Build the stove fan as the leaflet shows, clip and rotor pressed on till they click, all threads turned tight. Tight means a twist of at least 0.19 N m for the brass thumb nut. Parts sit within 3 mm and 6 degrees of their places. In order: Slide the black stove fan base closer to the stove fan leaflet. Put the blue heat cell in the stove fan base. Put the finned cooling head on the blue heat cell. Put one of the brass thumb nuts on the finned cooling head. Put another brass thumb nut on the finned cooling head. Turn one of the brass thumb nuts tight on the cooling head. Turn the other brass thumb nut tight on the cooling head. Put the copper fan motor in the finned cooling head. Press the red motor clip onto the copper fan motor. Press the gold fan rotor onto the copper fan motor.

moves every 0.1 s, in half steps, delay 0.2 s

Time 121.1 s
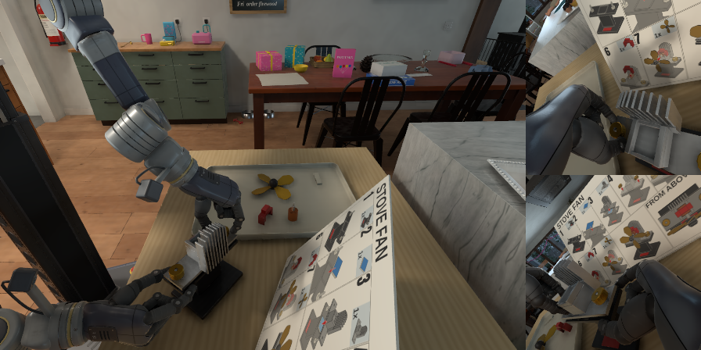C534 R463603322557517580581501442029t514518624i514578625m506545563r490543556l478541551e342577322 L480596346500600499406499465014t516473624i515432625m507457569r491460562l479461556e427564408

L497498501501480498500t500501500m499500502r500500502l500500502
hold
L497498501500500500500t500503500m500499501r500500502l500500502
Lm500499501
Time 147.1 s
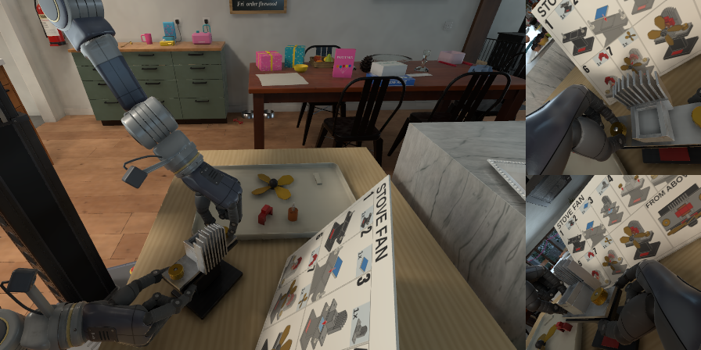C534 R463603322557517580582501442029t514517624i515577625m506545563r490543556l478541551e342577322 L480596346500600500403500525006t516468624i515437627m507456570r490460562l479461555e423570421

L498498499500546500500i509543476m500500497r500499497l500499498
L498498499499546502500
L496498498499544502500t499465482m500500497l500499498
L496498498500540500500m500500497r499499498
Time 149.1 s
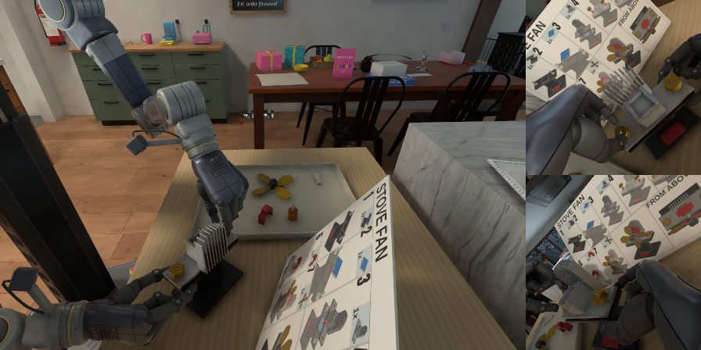C534 R463603322557517580582501442029t514517624i515577625m506545563r490543556l478541551e342577322 L480592346500600500433500575012t517471624i515434626m507455564r490458557l478459552e426570427

Ll500500502
L498496499r500501503
Lm500500502r500500502
Ll500500502
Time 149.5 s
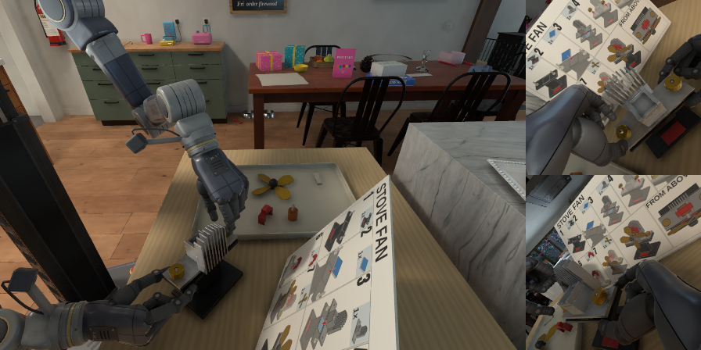C534 R463603322557517580582501442029t514517624i515577625m506545563r490543556l478541551e342577322 L480591346500600500433500575019t516477624i515428626m506457573r490460565l478460556e426570427

hold
Ll501500501
L499498502500498500500l501500501
L499500502500492500500
L499500502498486499500l500501501
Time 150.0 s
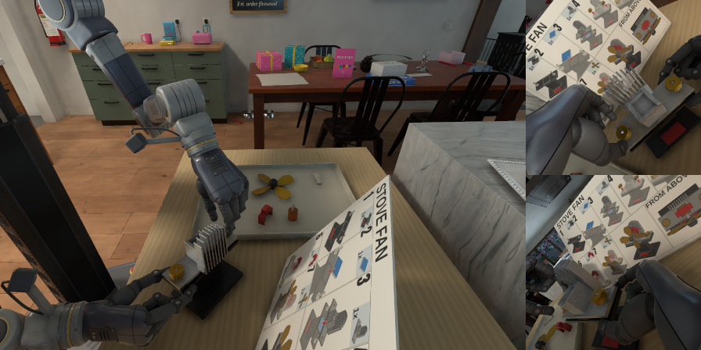C534 R463603322557517580581501442029t514517624i515577625m506545563r490543556l478541551e342577322 L480591346500600500433500575019t516477624i515428626m506457574r490460566l478460559e426570427

L497500501500476500500
L497500501500470500500
L499502502500468500500
L499502502500466500500
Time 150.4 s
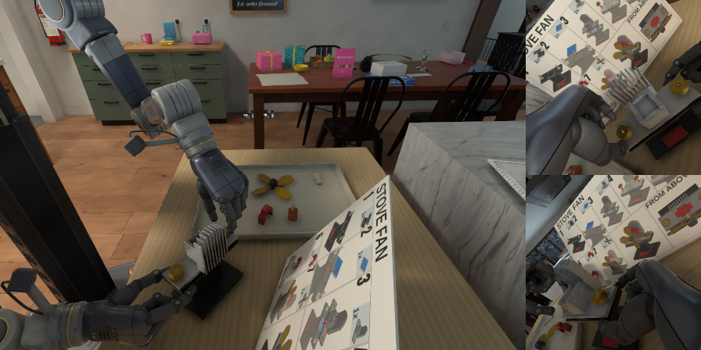C534 R463603322557518580581501442029t514517624i515577625m506545563r490543556l478541551e342577322 L480591346500600500423500564019t516477624i515428626m506457574r490460566l478461560e425570426

L499502502500464500500
L499502502500464500500
L499500502500468500500
L499502502501474498500
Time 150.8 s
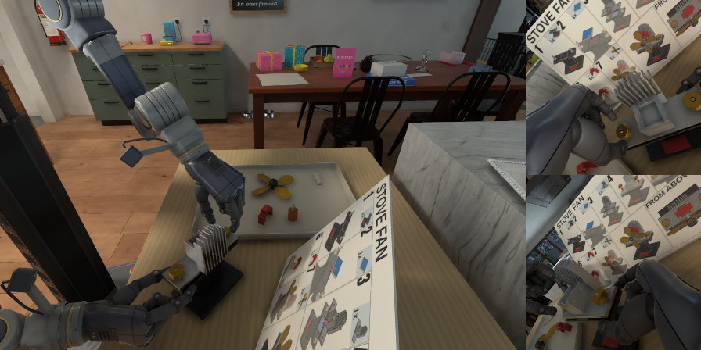C534 R463603322557517580581501442029t514517624i515577625m506545563r490543556l478541551e342577322 L480592346500600500409500542019t516477624i515428626m506457574r490460566l478461560e424570422

L499516502501482498500
L497524501500492500500
L497518501
hold
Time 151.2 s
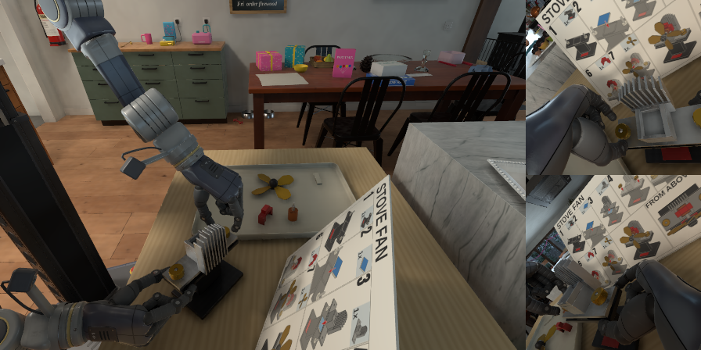C534 R463603322557517580581501442029t514517624i515577625m506545563r490543556l478541551e342577322 L480594346500600500403500526019t516477624i515428626m506457574r490460566l478461560e424570420

L499500502500500500500
L499498502
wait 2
Lt500497499i501504499m500499500
Lt500491498i501510498m500499499r500500498l501500498
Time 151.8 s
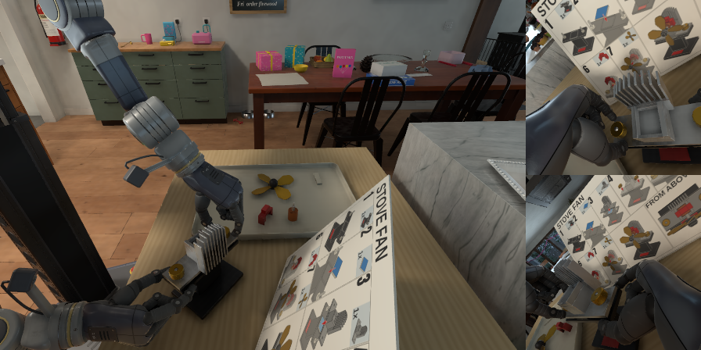C534 R463603322557517580581501442029t514517624i515577625m506545563r490543556l478541551e342577322 L480596346500600500403500525019t516477624i515428626m506457574r490460566l478461560e423570421

Lt499496500i500505500m500499500r500501500l501500500
Li499502501m500500501
Lt499500501i499496501r500500501l500500501
Lt500498501i500497500
Lt500496501
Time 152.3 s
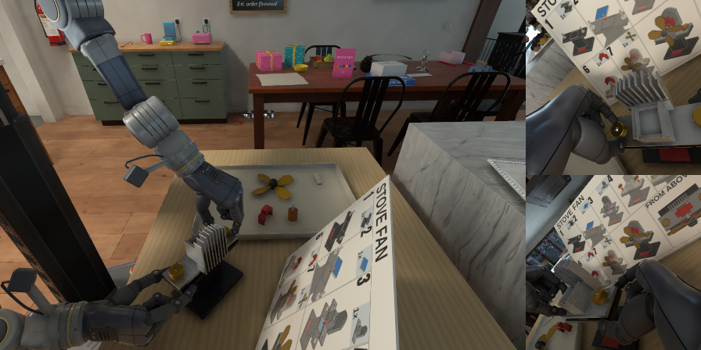C534 R463603322557517580581501442029t514517624i515577625m506545563r490543556l478541551e342577322 L480596346500600500403500525012t515472624i515433626m506457574r490460566l479461560e423570421

Lt500495500
Lt500494500
Lt501486496i501513497m500500499r500500498l500500499
Lt503473488i504527490m500500497r500500497l500500497
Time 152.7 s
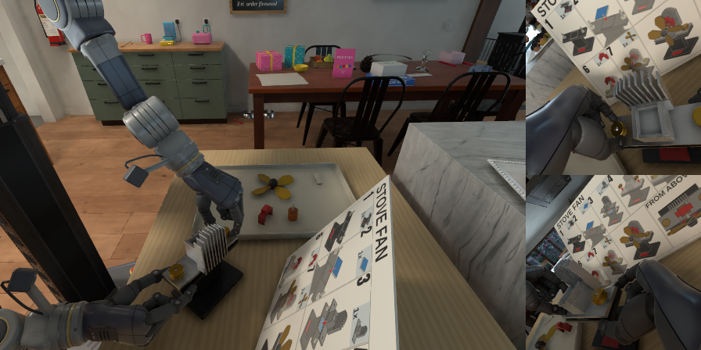C534 R463603322557517580581501442029t514517624i515577625m506545563r490543556l478541551e342577322 L480596346500600500403500525010t515469625i515431625m506456574r490460566l479461560e423570421

Lt505463480i506535483r500500497l501500497
Lt505464481m500500497r500500497
Li506534484m500500497r500500497l501499497
Lm500500497r500500497
L500496500500504500500m500500497r500500497l500500498
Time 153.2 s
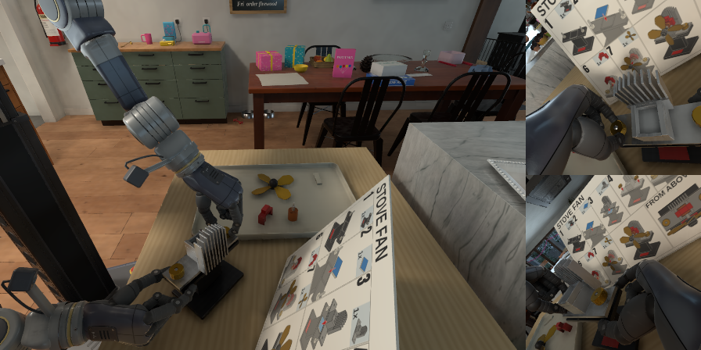C534 R463603322557517580581501442029t514517624i514577625m506545563r490543556l478541551e342577322 L480596346500600500403500525005t515466624i516435624m506456571r490460563l479461557e423570421

L500496500500518500500m500500497r500500497l500500498
L500498500500534500500
L497498501500540500500m500500497r500499498l500499498
L497496501498542499500
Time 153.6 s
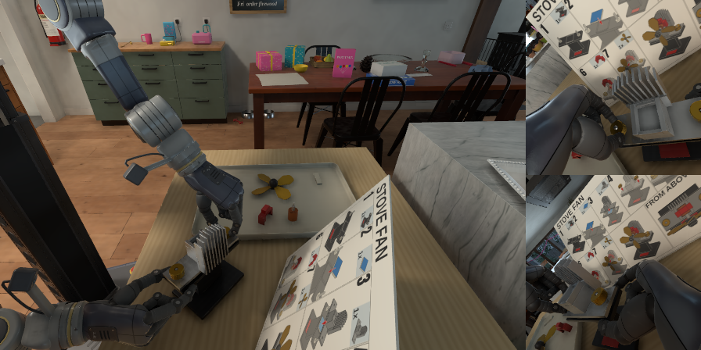C534 R463603322557517580581501442029t514517624i514577625m506545563r490543556l478541551e342577322 L481596346500600500406500534005t516466624i515435625m506456567r490460559l479460553e423571422

L497496501498540499500
L496498498500536500500t499466482i507535483m500499498r499499499l500499499e511498515
L496498498500530500500
L496498498500524500500t495466483l500499499
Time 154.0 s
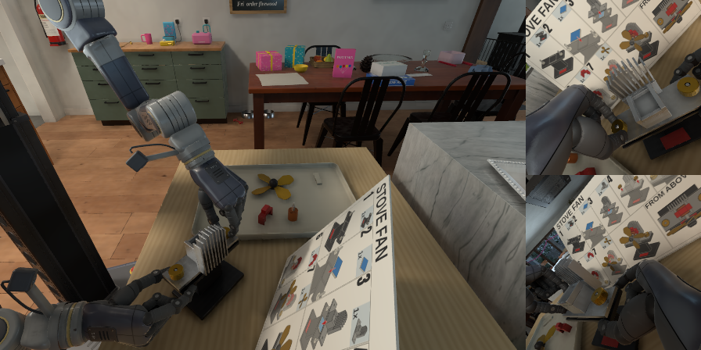C534 R463603322557518580581500442029t514517624i514577625m506545563r490543556l478541551e342577322 L481596346501600500422500563004t522465623i515435625m507456564r490459557l479459552e423571427

Lr500499499
L494498498499504502500
Lt492467483r500498499
hold
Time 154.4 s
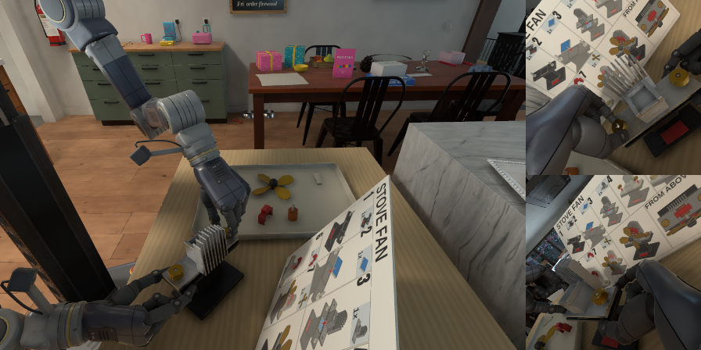C534 R463603322557518580581500442029t514517624i514577625m506545563r490543556l478541551e342577323 L481596346501600500429501570004t523464623i515435625m507455563r490458556l478458551e424571428

L497498501500500500500
Lt491467483i507536482
hold
hold
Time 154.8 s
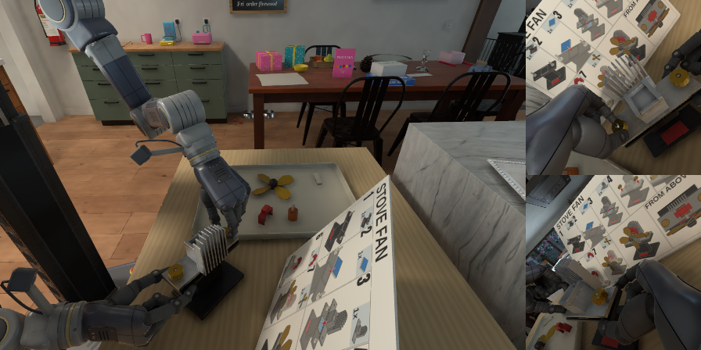C534 R463603322557518580581500442029t514517624i514577625m506545563r490543556l478541551e342577323 L481596346501600500429501570004t523464623i515435625m507455563r490457556l478458551e424571428

L497498501500500500500t490467483
hold
Lt489467483
hold
Rt502533491i505467490 Lt491468484i507535483
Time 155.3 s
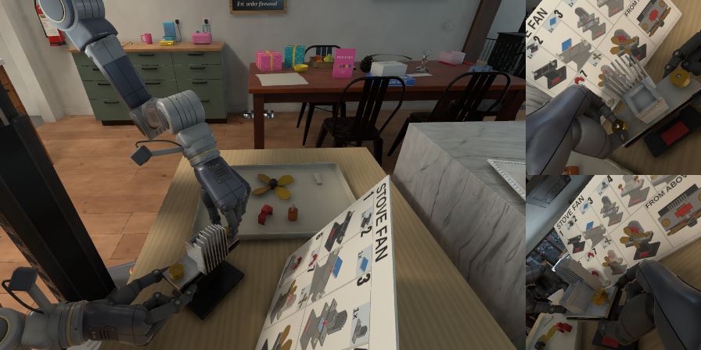C534 R463603322557517580581500442029t514517624i514577625m506545563r490543556l478541551e342577323 L481596347501600500428501570004t522464624i515435625m507455563r490457556l478458551e423571428

Rt500516497i502484497 Lt494484494i503518494
Rt500499500i499500500 Lt501500500i500500501
Rt500499500i499502500 Lt500501500i500498500
Rt500498500i500503500 Lt500503500i500498500
Rt500497500i500503500 Lt499503499i500497499
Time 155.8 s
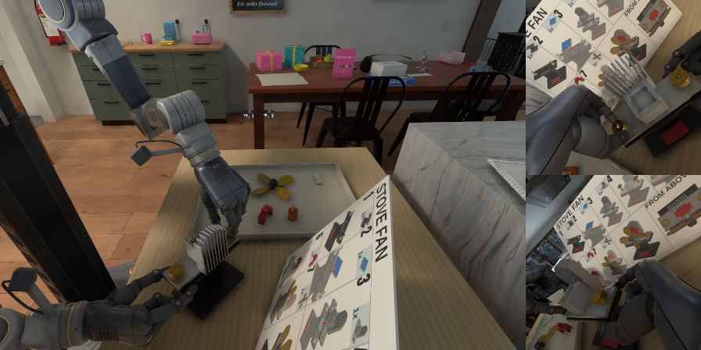C534 R463603322557517580581501442032t514514625i514579625m506545563r490543556l478541551e342577322 L481596347501600500428501570007t523466624i515433626m507455563r490457556l478458551e424571428

Rt500491499i500508500m500499503r500498502l500499502 Lt497510500i500495500m500501503r500502502l500501502
Rt500491500i500509500m500499507r500499504l501497503 L499500502t495509500i500494500m500501507r500501504l500501503
Rt501494500i501505500m500498507r500497505l500498505 Lt495507501i501498501m500502507r500502507l501503504
Rm500500506r500499506 Lt496503500i501502500m500500506l501501505
